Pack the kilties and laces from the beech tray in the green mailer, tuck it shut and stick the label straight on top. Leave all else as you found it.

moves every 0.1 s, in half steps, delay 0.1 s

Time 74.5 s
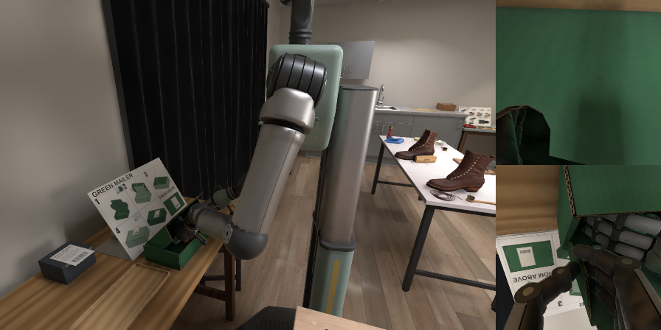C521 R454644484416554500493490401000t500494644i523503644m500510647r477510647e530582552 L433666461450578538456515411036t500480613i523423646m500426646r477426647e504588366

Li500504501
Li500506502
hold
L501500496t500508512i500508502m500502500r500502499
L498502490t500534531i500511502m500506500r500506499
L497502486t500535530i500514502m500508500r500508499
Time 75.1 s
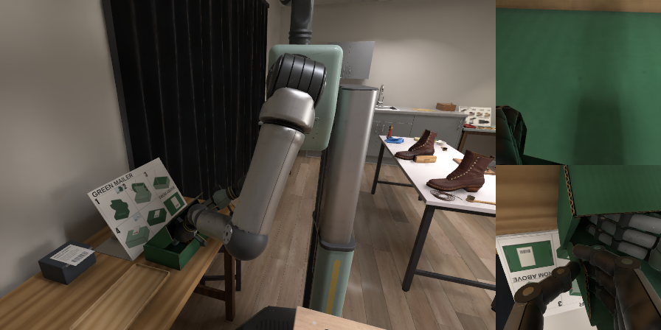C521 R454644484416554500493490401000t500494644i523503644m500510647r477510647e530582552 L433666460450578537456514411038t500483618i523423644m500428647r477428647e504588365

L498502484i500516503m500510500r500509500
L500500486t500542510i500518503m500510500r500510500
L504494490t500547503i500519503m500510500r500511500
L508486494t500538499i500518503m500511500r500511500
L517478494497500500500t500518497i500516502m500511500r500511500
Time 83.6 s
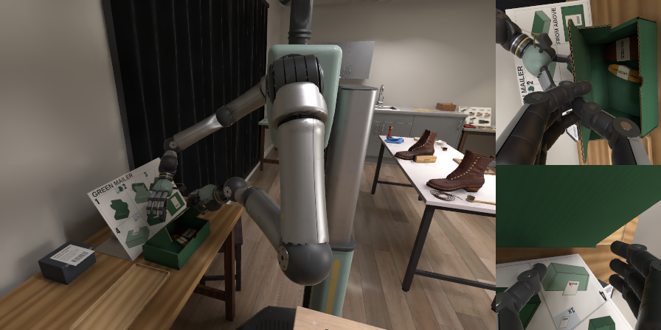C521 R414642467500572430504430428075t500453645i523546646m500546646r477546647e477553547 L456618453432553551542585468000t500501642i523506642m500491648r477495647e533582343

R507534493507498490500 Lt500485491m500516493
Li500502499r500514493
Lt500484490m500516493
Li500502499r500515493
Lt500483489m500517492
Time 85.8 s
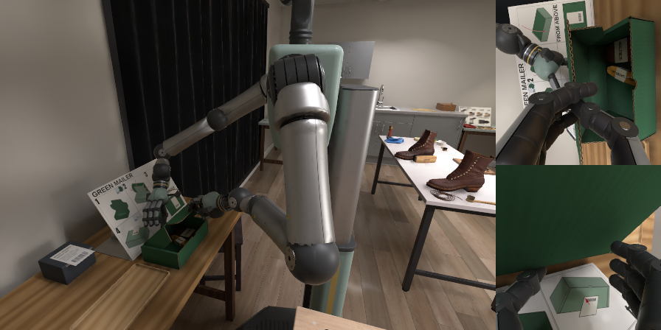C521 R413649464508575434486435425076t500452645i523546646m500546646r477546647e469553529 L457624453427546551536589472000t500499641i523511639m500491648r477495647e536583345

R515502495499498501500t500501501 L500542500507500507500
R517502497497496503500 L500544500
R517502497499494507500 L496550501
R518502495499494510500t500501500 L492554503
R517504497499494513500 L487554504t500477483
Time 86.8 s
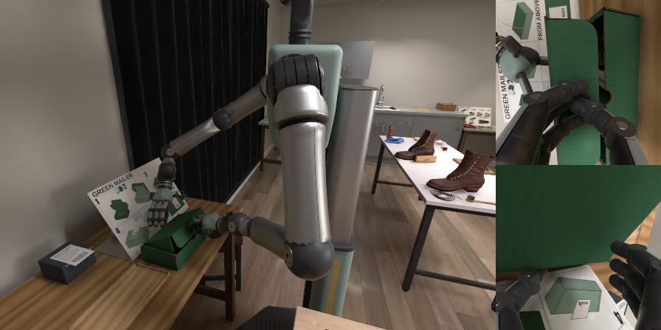C521 R416650464502576435503435424076t500452645i523546646m500546646r477546647e474555539 L455644453426542552534591475000t500500642i523502644m500488649r477503643e536586350

hold
L494500500
Lm500506498
Lt500496498i500502499m500507497r500497501
Lt500497498i500501499
R508500497t500502500 Lt500499500m500505498r500496503
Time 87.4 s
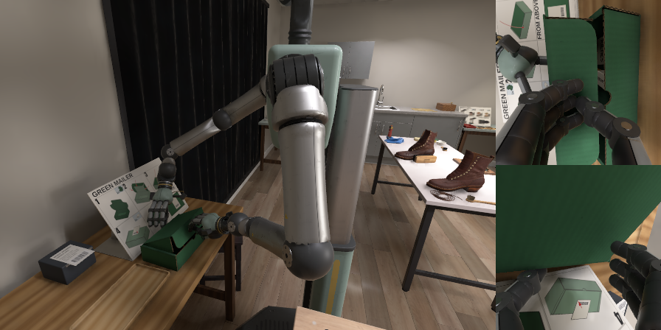C521 R416650464502576435502435424076t500452645i523546646m500546646r477546647e474555539 L455644453426543552535590475000t500505645i523497646m500492648r477501644e536586350

Lr500496502
Lt500499499
Lt500499499r500496502
hold
Lt500498499
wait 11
Lt500499499
hold
Lr500497502
Lt500498499m500505498
R511500497499500501500 L492498500500502500500
R514500497500496511500 L483496497499504499500
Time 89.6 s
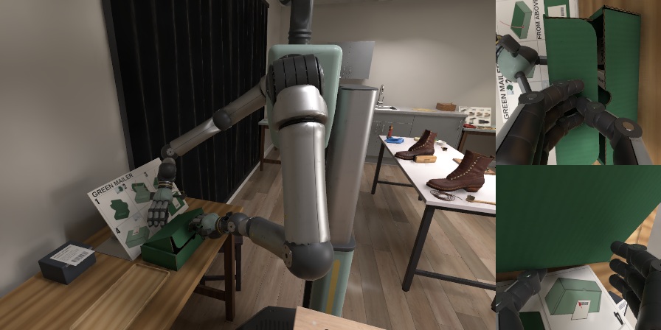C521 R416650464502576435502434424075t500452645i523546646m500546646r477546647e474555539 L455644453426543552535590475000t500506644i523497646m500492648r477501644e536586350

R517500497500492517500 L480498498497506497500e469496489
R518502498500490520500 L484506499496504496500m500504498
R517502497502492516500 L492508500496502496500
Lt500499499
R510502498499498501500
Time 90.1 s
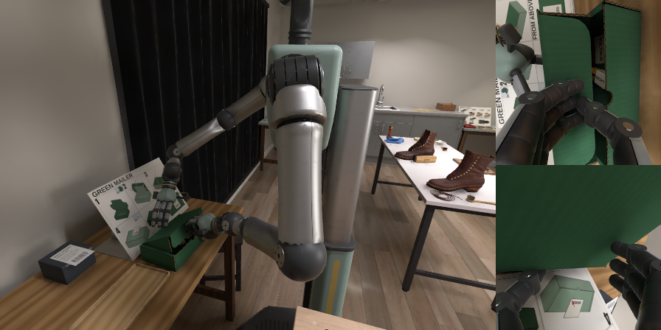C521 R418650464495576435517437424076t500452645i523546646m500546646r477546647e478556545 L452645453429547553537589471000t500506644i523497646m500492648r477500645e531585349

hold
hold
R511502497500498503500t500502500 L499508501499500496500
R514502497502494510500 L499518501496500493500m500503498
R516504498500490514500 L500518500496500493500
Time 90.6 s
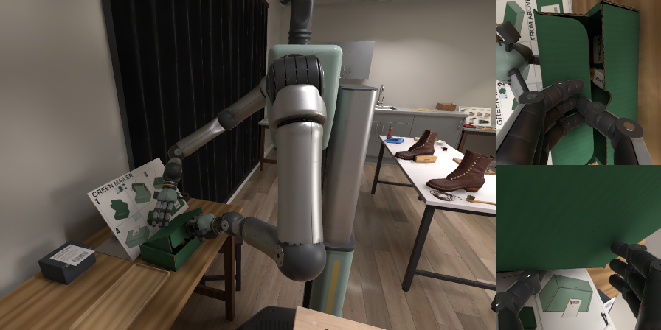C521 R419650464494576435520437425075t500452645i523546646m500546646r477546647e479556546 L452646453430548553538588471000t500506644i523497646m500492648r477500645e531585349

R517504500502490516500 L500514500496500493500m500503499
R517504500502490516500 L499508499496500496500
R518506498502490516500t500502500i500499501e507498513
R520508500503490517500i500498501
R520510500505488518500i500497501
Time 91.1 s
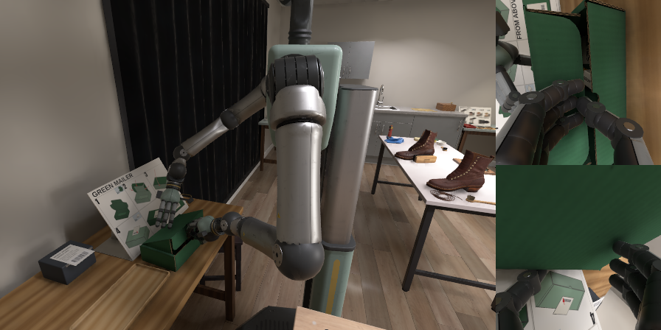C521 R420650464488575435534442426075t500453645i523548646m500546646r477546647e481556550 L453649453432553551542585467000t500506644i523497646m500493647r477501644e531586350

R521512501506488517500t500501500i500496501 L497494500t500499499
R521514501506488517500t500499500i500495501 L500494500m500501499
R523516502506486520500i500494501 L506490497
R524518504507484521500i500493501 L514486494
R523518505509484522500t500499500i500492500 L525482491
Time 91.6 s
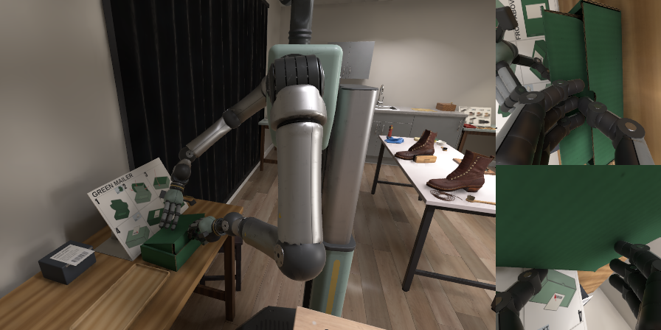C521 R422650464482574435549450429074t500453645i523550647m500546646r477546647e484556553 L454649452432553551542584467000t500508644i523497646m500494647r477502644e532585349

R518514504509484525500i500492500 L535480489m500501500
R514510505508484524500i500493500 L538480489
R513510504506484520500 L535482489
R510508504506486514500 L525486491
R510506504506490511500 L515490495
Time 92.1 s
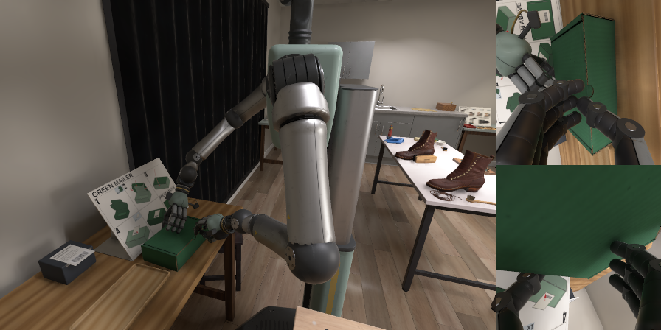C521 R425653465477574437567465435076t500452645i523545647m500546646r477546647e486557555 L462645449432553551542585468000t500507643i523497646m500492647r477498646e537582345

L507494498m500503499
hold
R509510505i500496500 Lt500498500
hold
R509506505 L497498497
R506494506 L470496488t500503500i500496500m500499499r500495500
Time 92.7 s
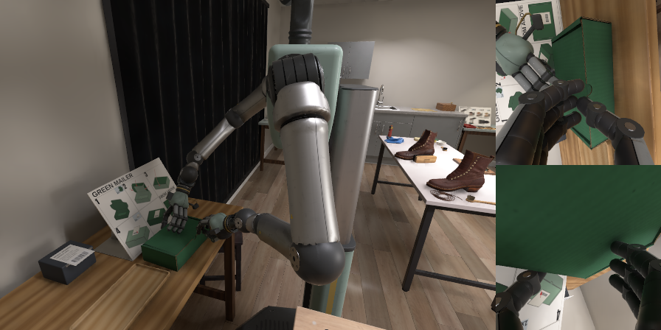C521 R425653464476573437571469437076t500452645i523546647m500546646r477546647e486556556 L464643448432553551542585468000t500507644i523497646m500492647r477498646e538582344

R503476508i500496500 L440490476503498500500t500511501i500488501m500491500r500488501
R499458513503496503500i500499500 L412488465t500516501i500484501m500487500r500483501
R499450518504496501500i500503500 L393488455501498499500t500514501i500486501m500488500e433482474
R502458524514492500500 L385486453501496499500e429482479
R506470528525486500500i500503500 L387488453503496497500t500504500m500497499
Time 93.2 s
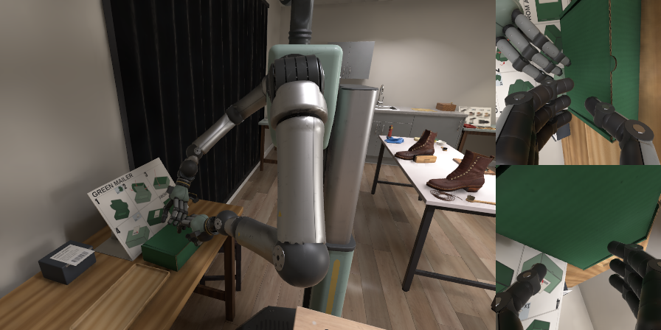C521 R425646468477575438572471437076t500452645i523543647m500546646r477546647e487552560 L446641441431553550543585469020t500519645i523484647m500481647r477484647e528579340

R506480534535480501500 L386490451503496497500t500501500i500499500
R508488538541478501500 L385490453501494496500m500501500
R509490539545476499500e450454471 L383490454501492496500
R508492541545476499500e448456464 L385492458499494496500t500499500
R506490539545476499500 L383498460497494494500
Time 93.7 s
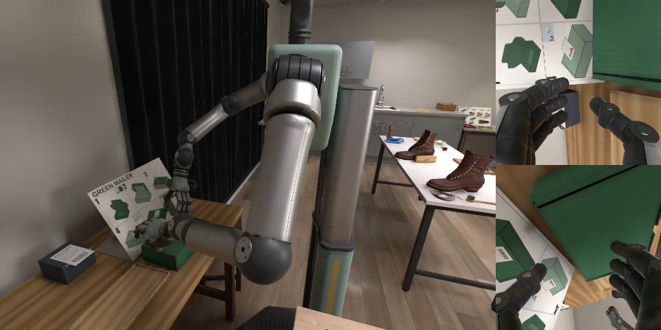C521 R427641478485591462583490445076t500452645i523546647m500546646r477546647e478541559 L414639429430554547547584473026t500523645i523480647m500479647r477480647e512576338

R509492539547476498500 L382502458497492494500
R509492539547476498500 L388512464494490494500
R509494537542478499500 L398518471491490495500
R506494523527486501500 L418524482491492495500
R504496510 L439524488493494496500
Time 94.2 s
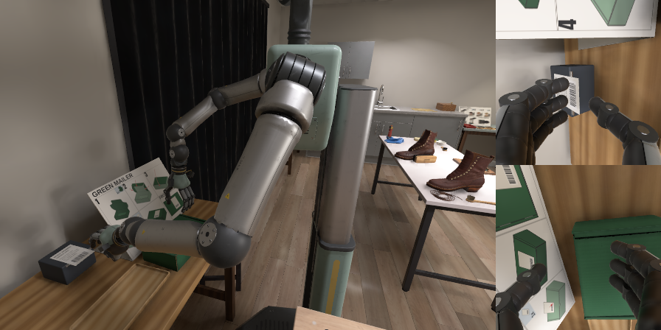C521 R428639490490600499593509465076t500452645i523546647m500546646r477546647e467532548 L383642419430559540553581474024t500522645i523480647m500480647r477480647e494576348

L470514496496496499500
R503500500501500499500 L494502500497498500500
hold
hold
hold
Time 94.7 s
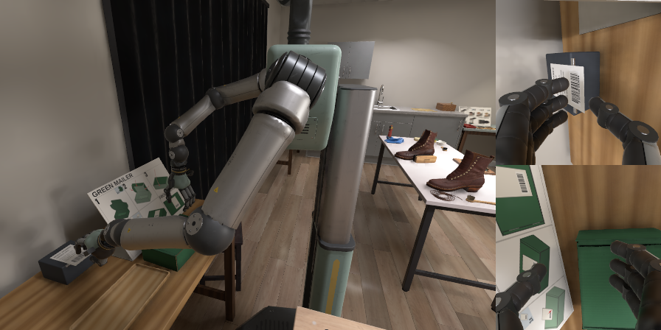C521 R428639491490599504594510467076t500452645i523546647m500546646r477546647e466532546 L374646417430562536555579472024t500522645i523480647m500480647r477480647e487576354

R501498501
R501498504
hold
hold
hold
